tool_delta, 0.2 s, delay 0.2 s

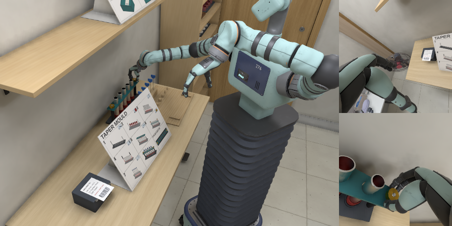R -172 941 1542, 0 100 0, -79 0 61, 26, tips 12 20 104, 20 57 105, 4 59 105. L 117 515 802, 0 100 0, 86 0 51, 81, tips 13 10 103, 18 -89 104, 3 -90 105. Base. Camera 1067, 3 61 79, 100 -5 0

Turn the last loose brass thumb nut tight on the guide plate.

R499498500501500407504t500498499i500502500m500501500 L500500500 B500500500
